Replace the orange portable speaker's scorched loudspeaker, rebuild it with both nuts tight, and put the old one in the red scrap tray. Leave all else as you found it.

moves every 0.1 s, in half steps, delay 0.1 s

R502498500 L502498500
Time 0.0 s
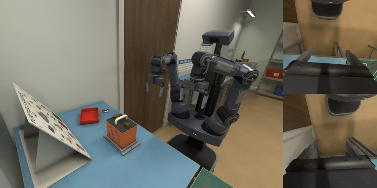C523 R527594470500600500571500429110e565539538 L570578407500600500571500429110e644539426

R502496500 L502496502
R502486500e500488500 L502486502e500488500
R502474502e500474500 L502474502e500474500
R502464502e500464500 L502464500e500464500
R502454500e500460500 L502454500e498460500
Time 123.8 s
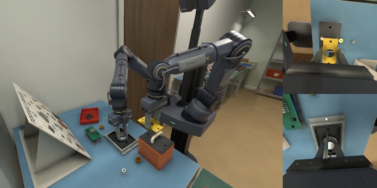C523 R480617384507599492571500570031e474527460 L515585365500600500429500429046e588503385

R502498502
hold
hold
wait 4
R500496502
R500494500
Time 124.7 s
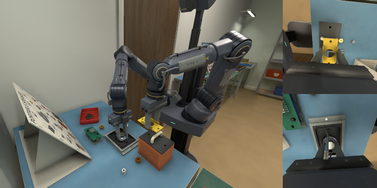C523 R480617384507599493571500570031e474527460 L515585365500600500429500429046e588503385

R502496498
R502500496
R502504498
R502506500
R502498502
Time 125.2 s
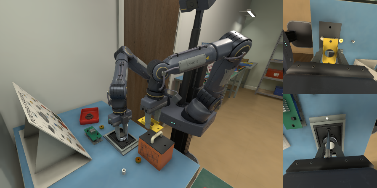C523 R480617383507599492571500570031e474527460 L515585365500600500429500429046e588503385

hold
hold
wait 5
R500496502
R500494502
R500496504
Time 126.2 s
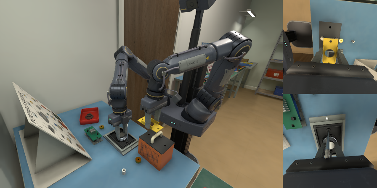C523 R480617383507599493571500570031e474527460 L515585365500600500429500429046e588503385

R500502504
R500506502
R500508502
R500508502
R502506502
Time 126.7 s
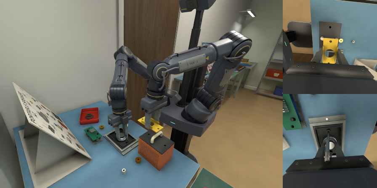C523 R480618383507599492571500570031e473528460 L515585365500600500429500429046e588503385

R502504502
hold
hold
R502498502
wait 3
R500498500500500500512
hold
hold
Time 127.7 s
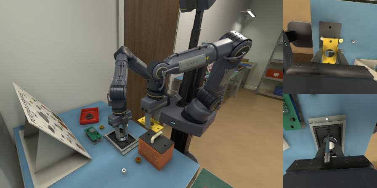C523 R480618383507599493571500570031e474528460 L515585365500600500429500429046e588503385

hold
hold
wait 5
R500500504
hold
hold
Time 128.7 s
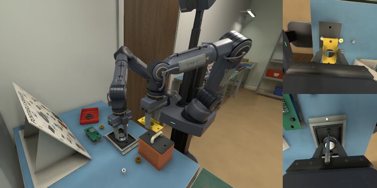C523 R480618384507599493571500570043e474528460 L515585365500600500429500429046e588503385

hold
R502480502
R502456502
R502430500
R502414500
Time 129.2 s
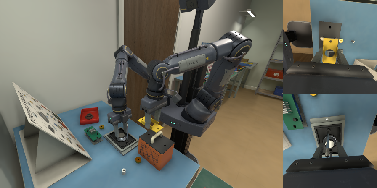C523 R480612384507599493571500570043e475524462 L515585365500600500429500429046e588503385

R502404500
R498406508502500502488
R485426534508500506500
R469456562514500512500
R457478585518500518500
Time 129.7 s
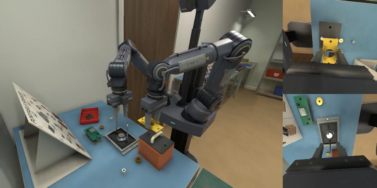C523 R478590388504600496571500570043e480516469 L515585365500600500429500429046e588503385

R453492597520500522500 L498498504
R448498603524500522500 L482500512
R450502601524500522500e505482540 L462502521
R453518595524500522500 L435504533
R459536583520500520500 L417504545
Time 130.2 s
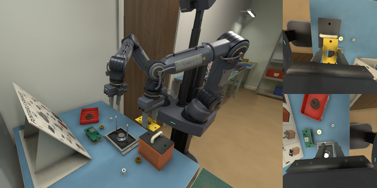C523 R466588412486598514571500571031e482510479 L510585367500600500429500429046e584504385

R471564556512500512500 L409504549
R488586530 L411506547
R498588512502500500500 L423508541
R500578504 L439508533
R502556500 L464514521
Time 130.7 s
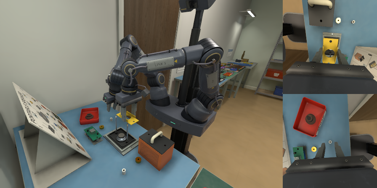C523 R459606425477595523571500571031e479512479 L487587379500600500429500429046e564512388

R502532500 L488520510
R504514500 L498512502
hold
hold
hold
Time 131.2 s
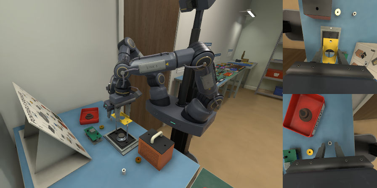C523 R459615425477595523571500571031e477515476 L482590382500600500429500429046e559515389

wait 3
L504500500
R502498498
hold
hold
R502500502
hold
L500502500
R502498500 L500506502
